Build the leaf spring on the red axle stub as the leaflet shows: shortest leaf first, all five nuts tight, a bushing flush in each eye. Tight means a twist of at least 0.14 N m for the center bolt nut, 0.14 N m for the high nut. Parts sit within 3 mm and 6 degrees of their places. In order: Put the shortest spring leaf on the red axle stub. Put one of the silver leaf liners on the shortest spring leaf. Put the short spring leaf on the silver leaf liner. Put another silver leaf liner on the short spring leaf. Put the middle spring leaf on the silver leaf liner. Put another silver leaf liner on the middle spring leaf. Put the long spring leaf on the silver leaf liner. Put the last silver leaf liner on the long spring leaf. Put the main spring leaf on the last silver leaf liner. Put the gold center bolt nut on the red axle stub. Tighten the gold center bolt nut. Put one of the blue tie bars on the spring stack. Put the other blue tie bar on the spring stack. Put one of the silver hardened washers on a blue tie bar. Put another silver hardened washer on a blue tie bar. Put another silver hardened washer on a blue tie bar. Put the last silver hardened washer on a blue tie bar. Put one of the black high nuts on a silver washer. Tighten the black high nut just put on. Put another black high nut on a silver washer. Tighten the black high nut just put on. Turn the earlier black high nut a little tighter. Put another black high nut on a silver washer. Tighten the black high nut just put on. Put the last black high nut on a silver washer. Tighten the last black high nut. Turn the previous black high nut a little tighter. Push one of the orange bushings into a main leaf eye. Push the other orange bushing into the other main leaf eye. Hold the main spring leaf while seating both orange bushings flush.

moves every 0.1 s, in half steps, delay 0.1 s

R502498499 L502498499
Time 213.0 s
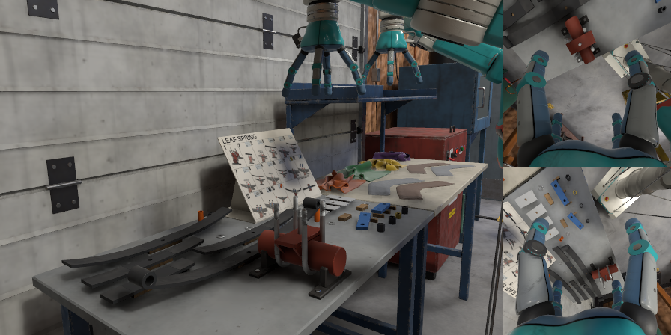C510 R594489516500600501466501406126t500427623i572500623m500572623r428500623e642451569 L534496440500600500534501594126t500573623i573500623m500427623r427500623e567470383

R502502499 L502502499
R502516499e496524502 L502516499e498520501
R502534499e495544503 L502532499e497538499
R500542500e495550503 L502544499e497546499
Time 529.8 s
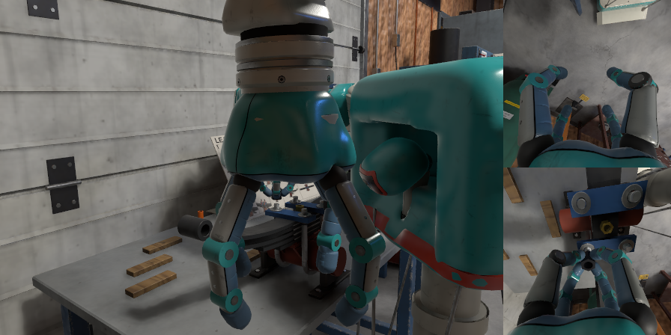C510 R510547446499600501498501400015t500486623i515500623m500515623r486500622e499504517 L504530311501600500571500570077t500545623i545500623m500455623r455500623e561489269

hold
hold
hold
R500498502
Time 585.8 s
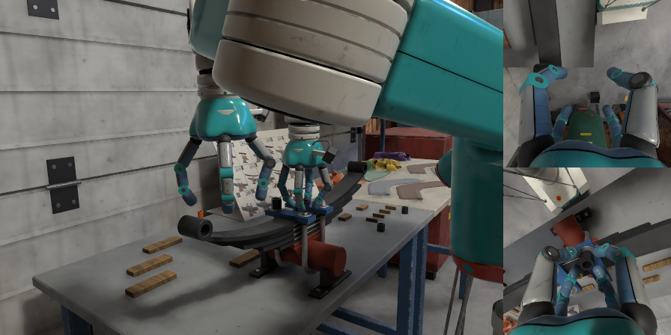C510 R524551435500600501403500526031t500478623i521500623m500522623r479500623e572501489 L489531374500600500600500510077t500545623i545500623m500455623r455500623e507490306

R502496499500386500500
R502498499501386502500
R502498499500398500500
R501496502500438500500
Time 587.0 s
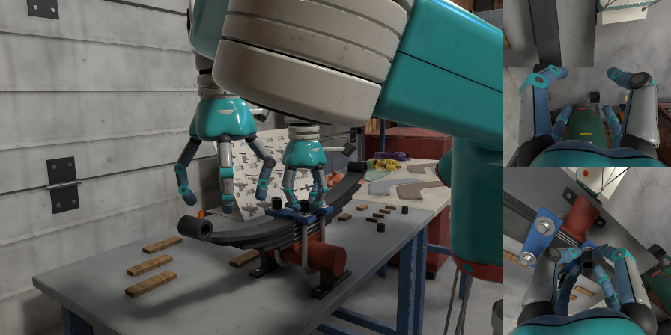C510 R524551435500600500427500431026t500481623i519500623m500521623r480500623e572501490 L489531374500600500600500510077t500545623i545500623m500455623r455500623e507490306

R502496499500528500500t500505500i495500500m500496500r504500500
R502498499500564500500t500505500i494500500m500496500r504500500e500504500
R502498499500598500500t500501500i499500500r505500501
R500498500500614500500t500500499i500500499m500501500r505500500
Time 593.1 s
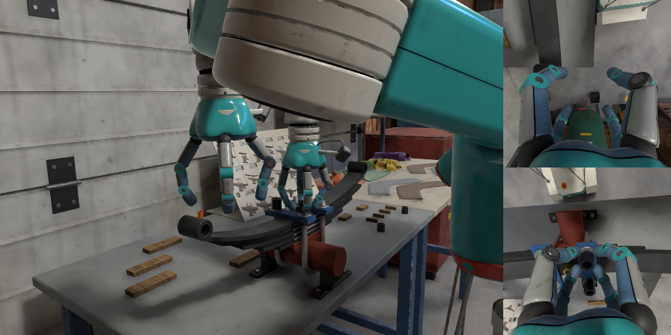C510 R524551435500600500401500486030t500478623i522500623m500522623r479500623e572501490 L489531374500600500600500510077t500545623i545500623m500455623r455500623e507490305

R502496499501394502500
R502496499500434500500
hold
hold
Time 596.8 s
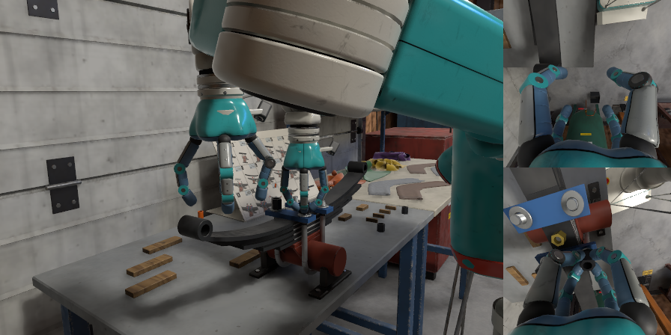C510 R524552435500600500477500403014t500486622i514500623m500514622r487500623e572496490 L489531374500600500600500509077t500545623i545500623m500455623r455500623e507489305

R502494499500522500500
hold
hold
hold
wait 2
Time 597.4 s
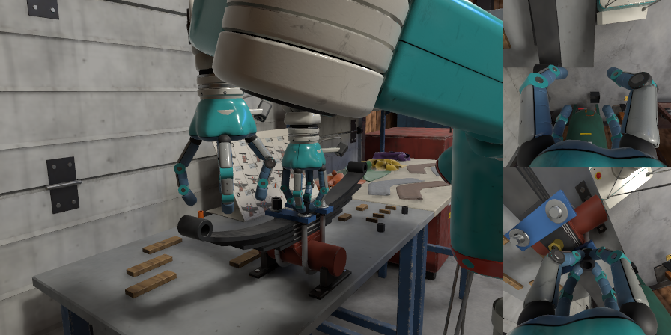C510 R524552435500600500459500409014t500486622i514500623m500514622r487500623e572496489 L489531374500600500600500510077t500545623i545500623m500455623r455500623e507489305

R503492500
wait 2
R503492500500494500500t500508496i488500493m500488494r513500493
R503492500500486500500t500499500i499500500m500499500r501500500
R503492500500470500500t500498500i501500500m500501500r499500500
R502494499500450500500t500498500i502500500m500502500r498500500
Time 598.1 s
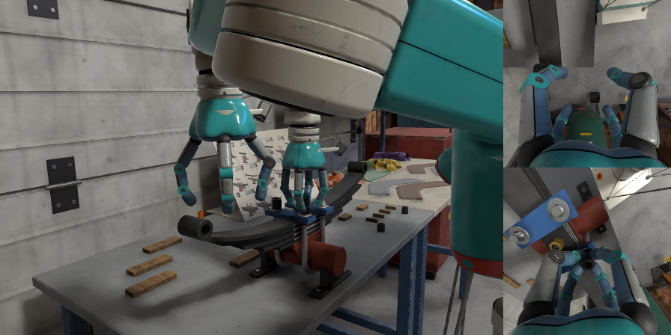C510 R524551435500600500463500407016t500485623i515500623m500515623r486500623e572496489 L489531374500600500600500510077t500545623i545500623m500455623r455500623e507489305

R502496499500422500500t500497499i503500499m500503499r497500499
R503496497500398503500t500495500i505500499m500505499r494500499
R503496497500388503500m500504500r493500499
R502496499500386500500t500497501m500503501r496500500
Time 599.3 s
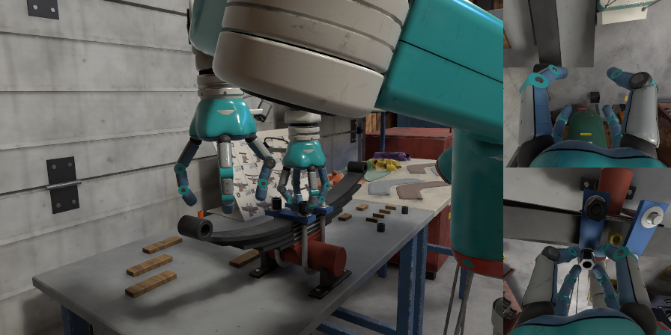C510 R524551435500600500590500544030t500479623i522500623m500522623r478500623e572497489 L489531374500600500600500510077t500545623i545500623m500455623r455500623e507489305

R501496502500386500500
R500496500500386500500
R502496499498388501500
R502496499498388501500
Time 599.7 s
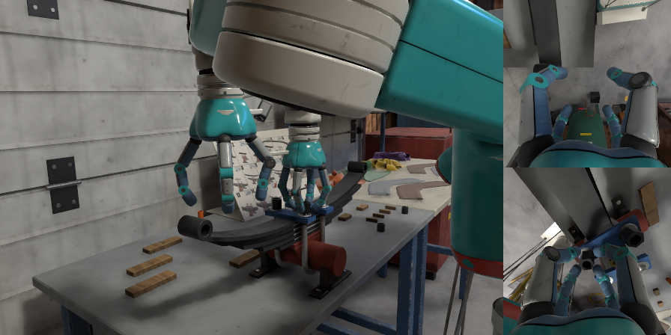C510 R524551435500600500534499594030t500479623i522500623m500522623r478500623e572498489 L489531374500600500600500509077t500545623i545500623m500455623r455500623e507489305

R502496499501386502500
R502496499501386502500
R502496499500386500500
R500496500500386500500
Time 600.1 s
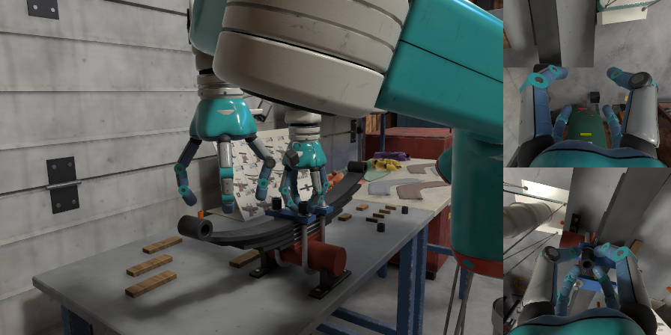C510 R524551435500600500451500587030t500479623i522500623m500522623r478500623e572498489 L489531374500600500600500509077t500545623i545500623m500455623r455500623e507489305

R502498499498388501500
R502498499498386501500
R502496499501386502500
R502496499501386502500
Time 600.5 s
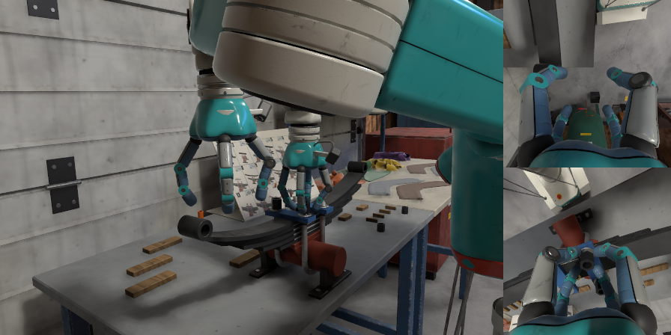C510 R524551435500600500402500519030t500479623i522500623m500522623r478500623e572499490 L489531374500600500600500509077t500545623i545500623m500455623r455500623e507489305

R502496499500386500500
R503496500500394500500e499510498
R502496499500436500500
R502498499500478500500
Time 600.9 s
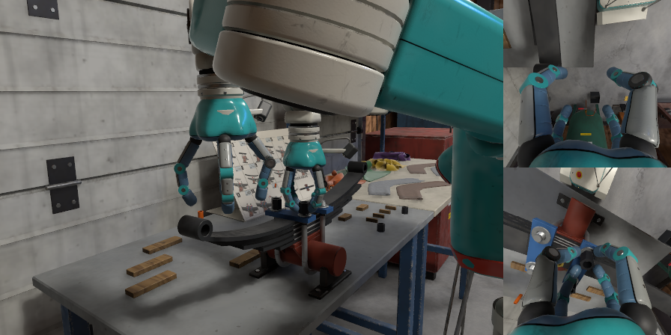C510 R524551435500600500421501439030t500479623i522500623m500522623r478500623e572500489 L489531374500600500600500510077t500545623i545500623m500455623r455500623e507488305

hold
hold
hold
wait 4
R502498499500502500500t500505500i496500500m500495500r505500500
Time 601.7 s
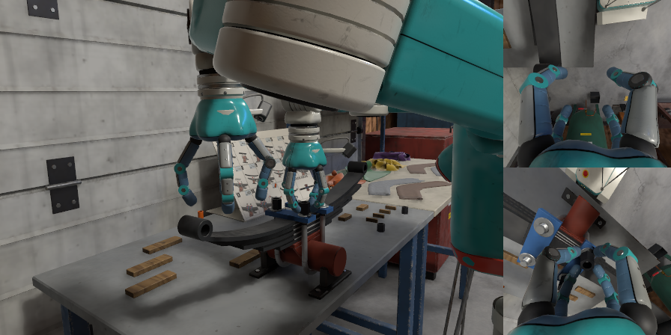C510 R524551435500600500427501432030t500479623i522500623m500522623r478500623e572500489 L489531374500600500600500509077t500545623i545500623m500455623r455500623e507488305

R502498499500506500500
R502496499500514500500t500505500i496500500m500495500r505500500
R502496499500528500500t500505500i496500500m500494500r505500500
R500496500500564500500t500505500i496500500m500495500r505500500
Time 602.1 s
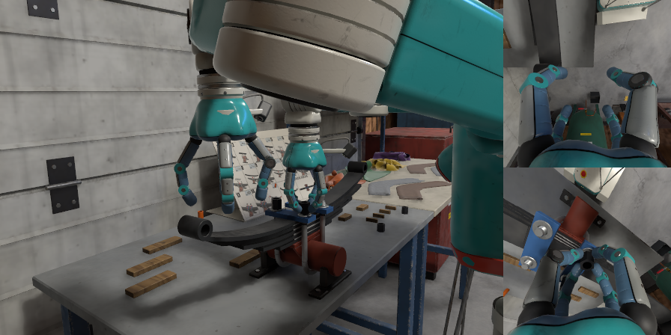C510 R524551435500600500422501438020t500484623i518500623m500517623r483500623e572500489 L489531374500600500600500509077t500545623i545500623m500455623r455500623e507488305

R500496500500598500500t500501500i496500500m500494500r501500500
R502496499500612500500t500503499i496500499m500495498r505500498
R502498499500618500500t500510494i487500493m500486492r514500492
R502498499500618500500t500516490i479500487m500479486r522500486
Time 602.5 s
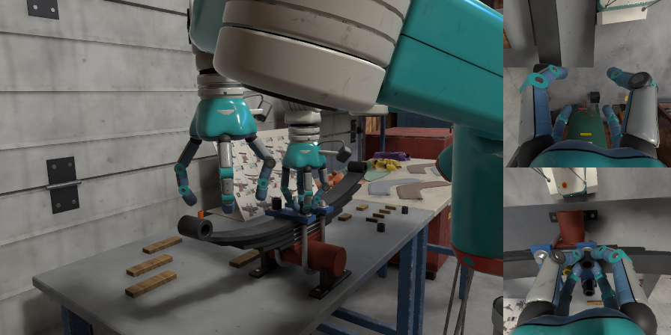C510 R524551435500600500400500507016t500485624i516500623m500514624r484500624e572500489 L489531374500600500600500509077t500545623i545500623m500455623r455500623e507488305

R502496499500616500500t500518490i477500486m500477485r524500485
R502494499500616500500t500517490
R502494499500616500500
R502494499500618500500
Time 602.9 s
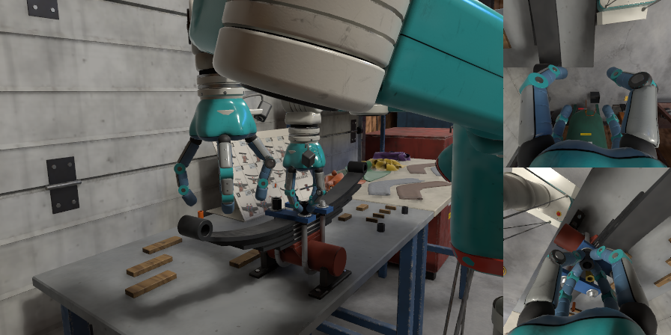C510 R524552435500600500442500582013t500487623i515500622m500513623r486500623e572499489 L489531374500600500600500509077t500545623i545500623m500455623r455500623e507488305

R502494499499616498500
R502494499499616498500
R502494499500618500500
R502494499502616499500
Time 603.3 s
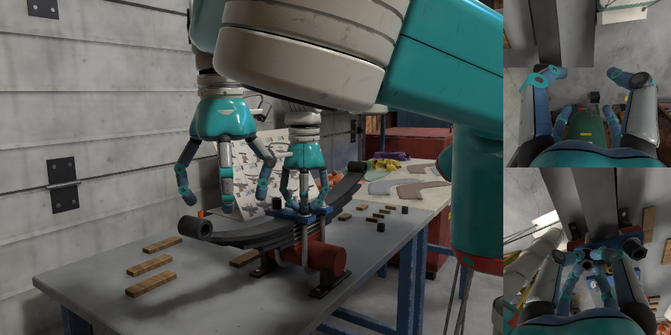C510 R524552435500600500527500596013t500487623i515500622m500513623r486500623e572499490 L489531374500600500600500509077t500545623i545500623m500455623r455500623e507488305

R500494500502616499500
R500494500500618500500
R502494499500616500500
R500494500500616500500
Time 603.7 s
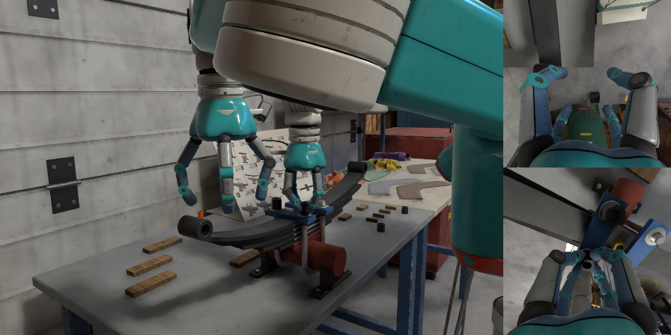C510 R524552435500600500592500540013t500487623i515500622m500513623r485500623e572498490 L489531374500600500600500509077t500545623i545500623m500455623r455500623e507488305

R500494500502618499500
R502494499500618500500
R503494500500616500500
R501494502499616498500
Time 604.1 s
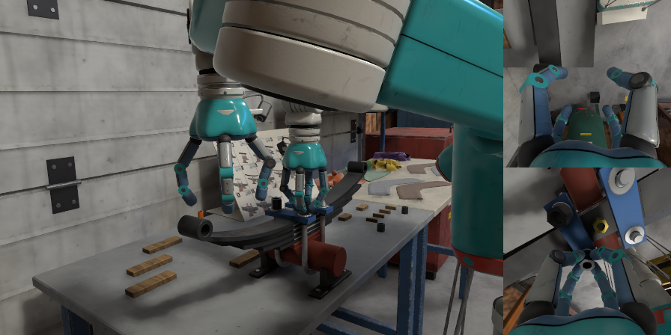C510 R524552435500600500589500454013t500487623i515500622m500513623r486500623e572497489 L489531374500600500600500509077t500545623i545500623m500455623r455500623e507488305

R500494500500616497500e501500502
R503494500502618499500
R503494500502616499500i478499486r523499486
R503494500500616500500
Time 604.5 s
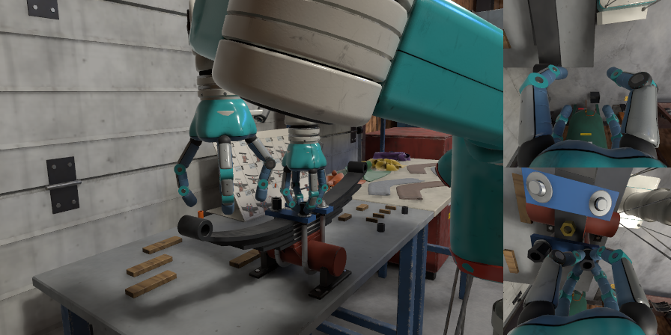C510 R524552435500600501520501402013t500487623i515500622m500513623r486500623e572497489 L489531374500600500600500509077t500545623i545500623m500455623r455500623e507490305

R503494500500610500500
R502494499500568500500
hold
Ri478499486r523499486
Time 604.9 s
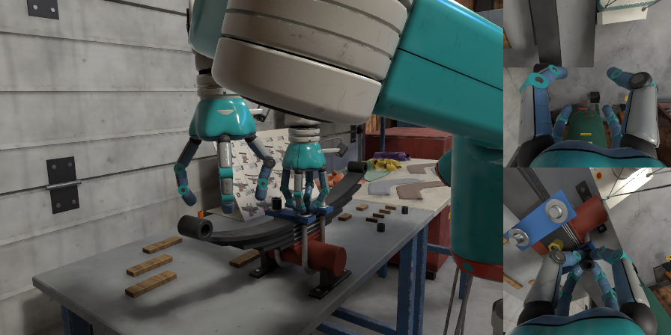C510 R524552435500600501458500409013t500487623i515500622m500513623r486500623e572495489 L489531374500600500600500510077t500545623i545500623m500455623r455500623e507490305

Ri478499486r523499486
Ri478499486r523499486
Ri478499486r523499486
Ri478499486r523499486
R502492499i478499486r523499486
Ri478499486r523499486
Ri478499486r523498486
Ri478498486r522498486
Ri478498486r522498486
R502492499500498500500t500509496i488499494m500488494r512499494
R502492499500492500500t500501500i499500500m500499500r501500500
R503492500500478500500t500499500i501500500m500501500r499500500
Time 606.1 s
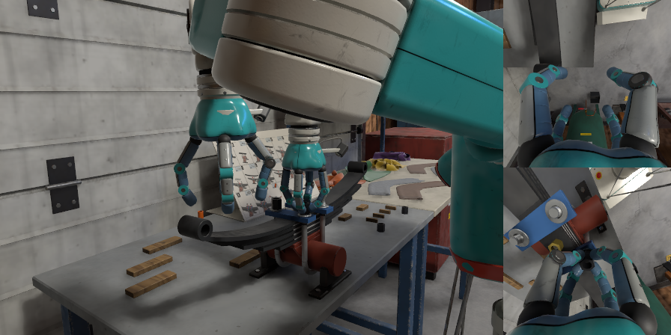C510 R524552435500600500459500409014t500486623i515500622m500513623r485500623e572495489 L489531374500600500600500510077t500545623i545500623m500455623r455500623e507490305

R503494500500460500500t500498500i502500500m500502500r498500500
R502496499500436500500t500497499i503500499m500503499r497500499
R503498497500408500500t500494499i505500499m500506499r495500499
R503498497500392500500t500495500i504500500m500506499r496500500
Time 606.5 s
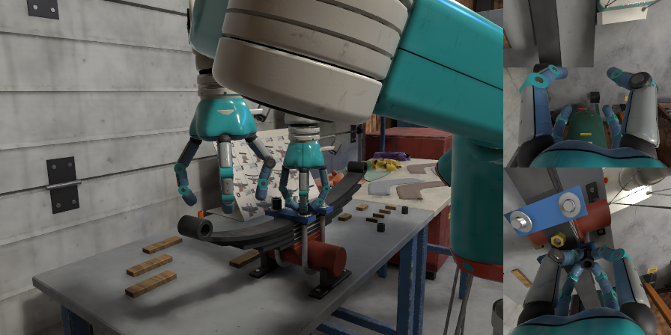C510 R524551435500600500498500400021t500483623i518500622m500517623r482500623e572496489 L489531374500600500600500510077t500545623i545500623m500455623r455500623e507490305

R502496499498388501500m500504500
R501496502498388501500i501500501
R503498500501386502500
R502498499501386502500r499500500
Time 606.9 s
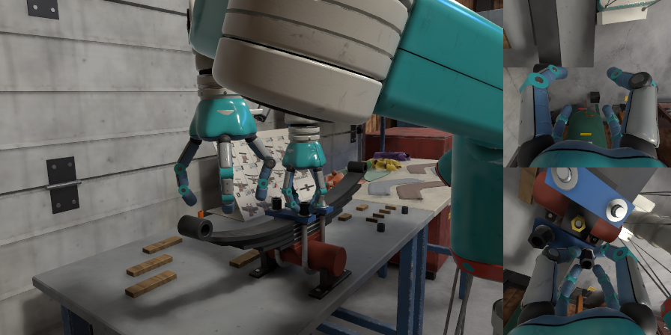C510 R524551435500600500566500425029t500479623i521500623m500521623r479500623e572497490 L489531374500600500600500510077t500545623i545500623m500455623r455500623e507490305

R502496499500386500500
R502496499498388501500
R502496499498386501500
R500496500500386503500
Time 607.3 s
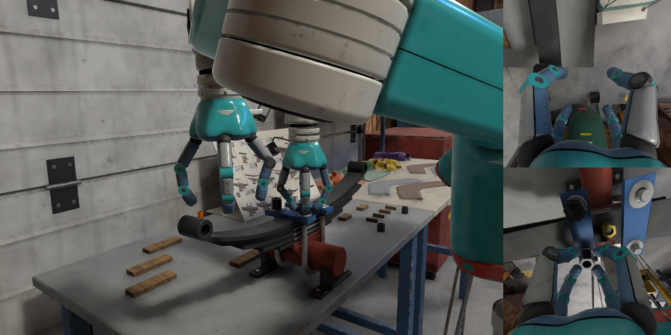C510 R524551435501600500600499503029t500479623i522500623m500521623r478500623e572498489 L489531374500600500600500510077t500545623i545500623m500455623r455500623e507490305

R502496499501388502500
R503496500500388500500
R502496499498386501500
R500496500498386501500
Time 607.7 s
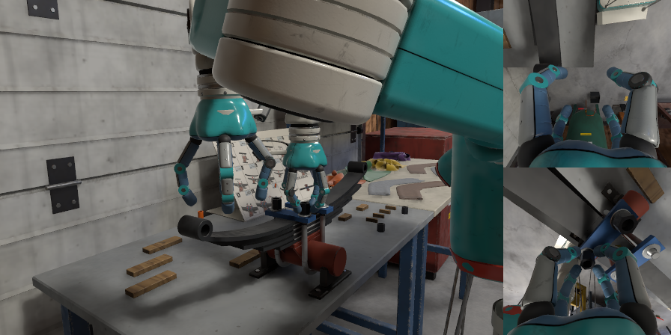C510 R524551435500600500563499578029t500479623i522500623m500521623r478500623e572498489 L489531374500600500600500510077t500545623i545500623m500455623r455500623e507490305

R502496499501386502500
R502496499501386502500
R503496500500386500500
R501498502500386500500
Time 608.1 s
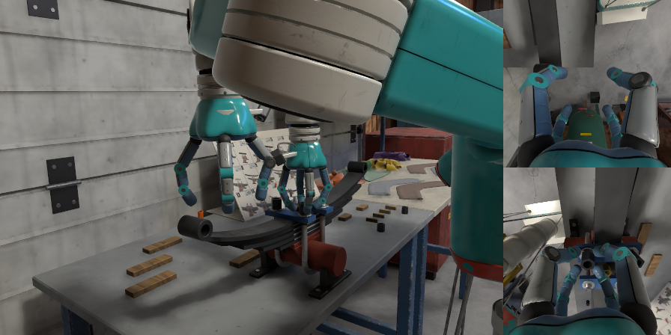C510 R524551435500600500481500598029t500479623i522500623m500521623r478500623e572499489 L489531374500600500600500510077t500545623i545500623m500455623r455500623e507490305

R500498500498388501500
R502496499498388501500
R502496499501386502500
R502496499501386502500
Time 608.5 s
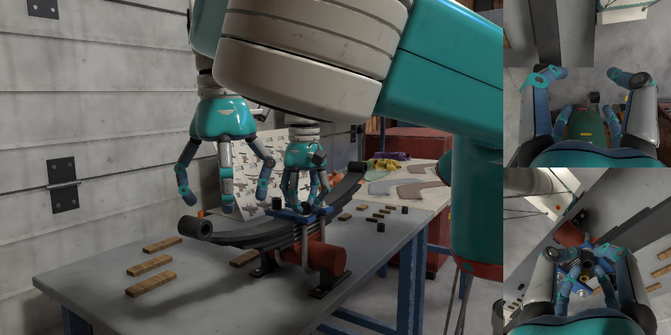C510 R524551435500600500408500540029t500479623i522500623m500521623r478500623e572499490 L489531374500600500600500510077t500545623i545500623m500455623r455500623e507490305

R502496499500386500500
R502496499500386500500
R502496499498386501500
R502496499498414501500
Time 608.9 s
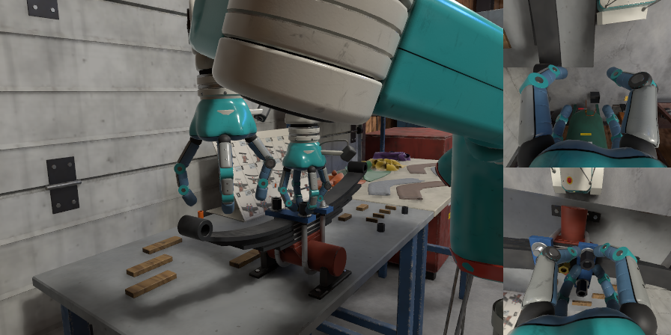C510 R524551435500600500411500455029t500479623i522500623m500521623r478500623e572500490 L489531374500600500600500510077t500545623i545500623m500455623r455500623e507490305

R500496500501460502500
hold
R502496499500498500500
hold
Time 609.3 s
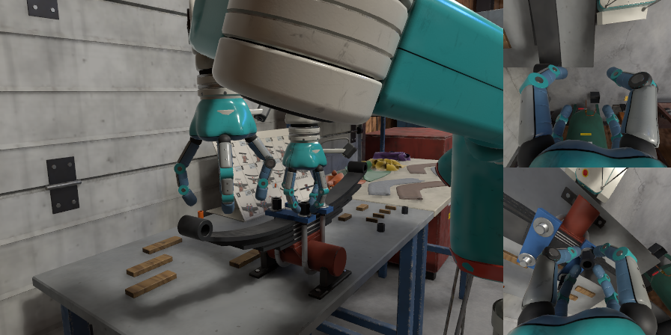C510 R524551435500600500427500432029t500479623i522500623m500521623r478500623e572500490 L489531374500600500600500510077t500545623i545500623m500455623r455500623e507490305

hold
R502496499500504500500t500505500i495500500m500496500r504500500
R502496499500506500500
R502496499500514500500t500505500i495500500m500495500r504500500
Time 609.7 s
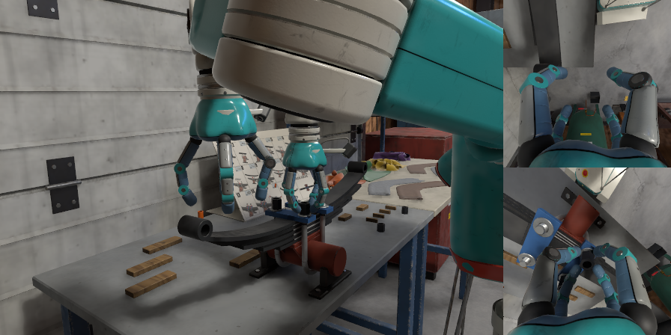C510 R524551435500600500427500432028t500480623i521500623m500521623r479500623e572500490 L489531374500600500600500510077t500545623i545500623m500455623r455500623e507490305

R502496499500530500500t500505500i495500500m500495500r505500500e499506498
R502498499500562500500t500502500i495500500m500495500
R502498499500594500500t500500499i495500500m500499500r505500500
R503498500502608499500m500501500r501500500
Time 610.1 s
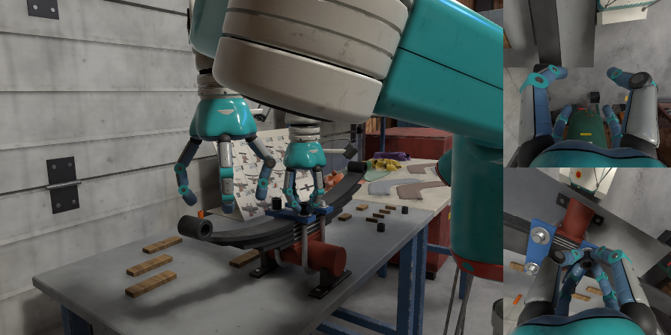C510 R524551435500600500411500454019t500484624i515500623m500516624r484500623e572500490 L489531374500600500600500510077t500545623i545500623m500455623r455500623e507490305

R503496500500612497500t500511495i486500493m500487493r513500493
R502498499499612498500t500520490i475500483m500474484r525500484
R502498499500612500500t500524485i467500473m500467475r533500475
R501496502500612500500i468500474m500468476
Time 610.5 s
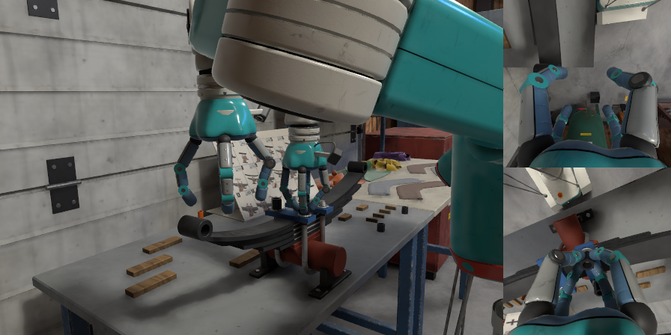C510 R524551435501600500406501535014t500487622i513500623m500515623r485500623e572500489 L489531374500600500600500510077t500545623i545500623m500455623r455500623e507490305

R501496502502612499500i468500475r531500476
R503494500502612499500
R503494500500612500500
R503496500500612500500e501502502
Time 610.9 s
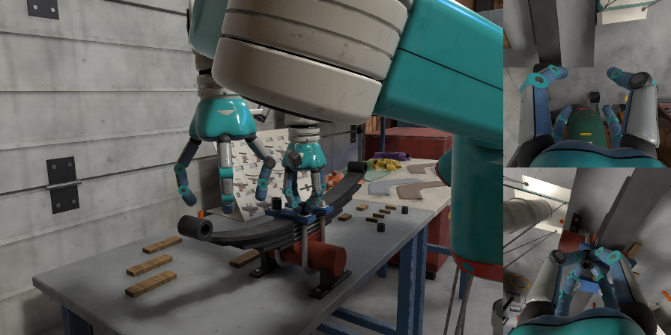C510 R524552435500600500465500594013t500488622i513500623m500514622r486500622e572499489 L489531374500600500600500510077t500545623i545500623m500455623r455500623e507490305

R503496500502612499500 Le500500500
R503496500502612499500
R503494500500612500500
R503494500500612500500
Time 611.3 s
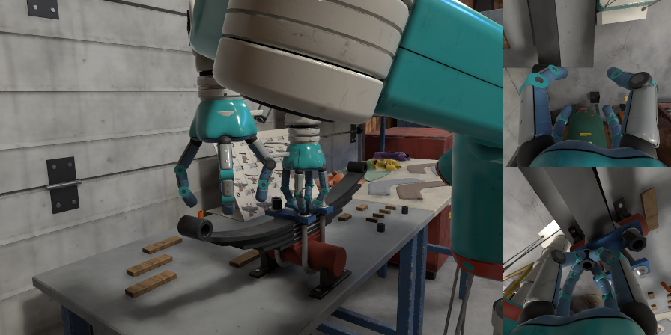C510 R524552435500600500548500588013t500487622i513500623m500514622r486500622e572500489 L489531374501600500600499509077t500545623i545500623m500455623r455500623e507490305

R504494499500608500500
R504494499500586497500
R504494499500564497500
R504494499500552500500
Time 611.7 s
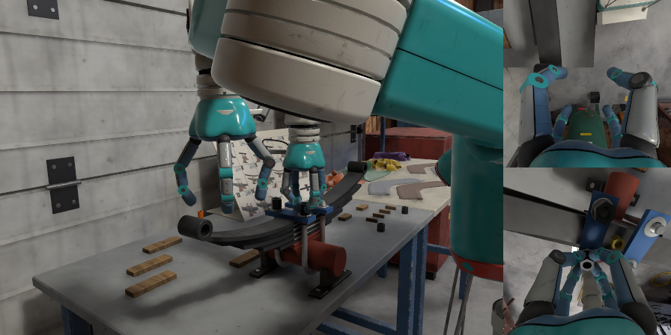C510 R524552435500600500595500530013t500487622i513500623m500514622r486500622e572499490 L489531374500600500600500510077t500545623i545500623m500455623r455500623e507490305

R504494499500550500500
R503494497500550500500
R503494497500550500500
R503494497500550500500
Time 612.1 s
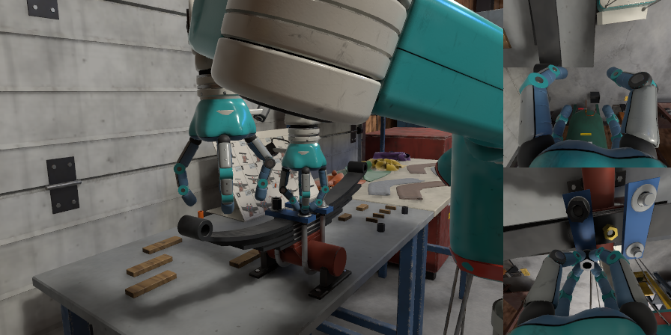C510 R524552435500600500599500486013t500487622i513500623m500514622r486500622e572499490 L489531374500600500600500510077t500545623i545500623m500455623r455500623e507490305

R503494497499550498500
R503494497499548498500
R503494497500548500500
R503494497500550500500t500523484i469500476m500469477r531500477
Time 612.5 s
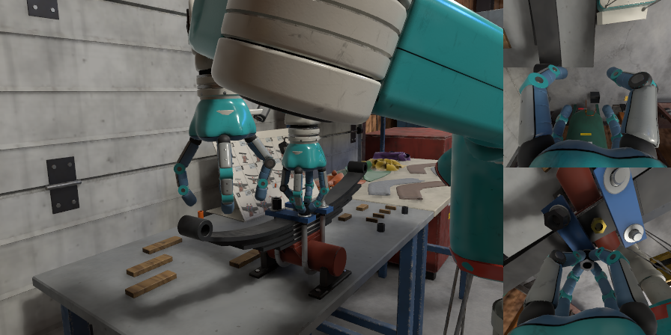C510 R524552435500600500587500450013t500487622i513500623m500514622r486500622e572498490 L489531374500600500600500510077t500545623i545500623m500455623r455500623e507490305

R503494497500548500500
R503494497500538500500
R503494497500524500500
R503494497499518498500
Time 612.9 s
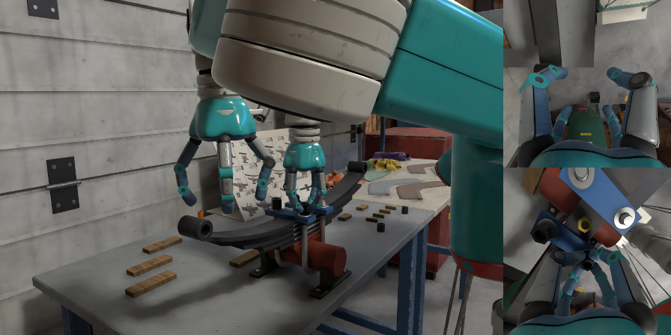C510 R524552435500600501569501427013t500488622i513500623m500514622r486500622e572498490 L489531374500600500600500510077t500545623i545500623m500455623r455500623e507490305

R502496499500500500500
hold
hold
hold
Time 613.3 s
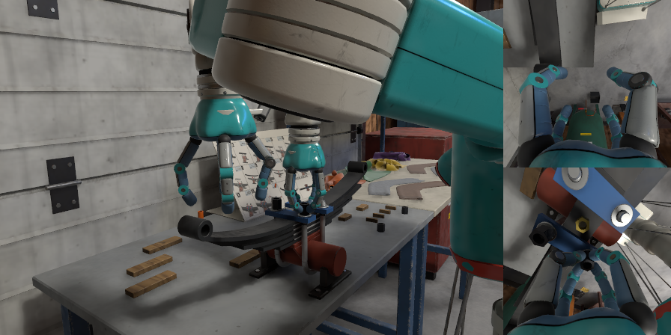C510 R524552435500600501566501425013t500488622i513500623m500514622r486500622e572498489 L489531374500600500600500510077t500545623i545500623m500455623r455500623e507490305

hold
R502496499500510500500
R502496499500520500500
R502496499500522500500
R502496499500518500500i469501477r530501478
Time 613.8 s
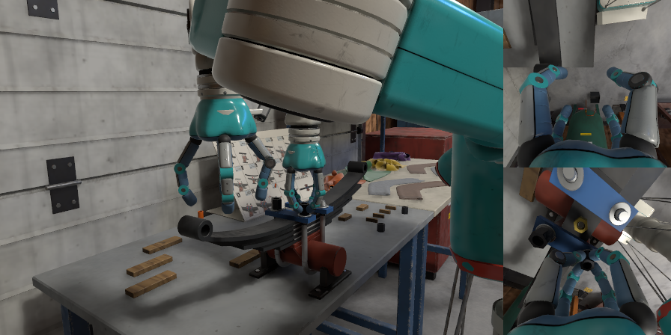C510 R524552435500600501561501421013t500488622i513500623m500514622r486500622e572498489 L489531374500600500600500510077t500545623i545500623m500455623r455500623e507490305

hold
R502496499500504500500
hold
hold
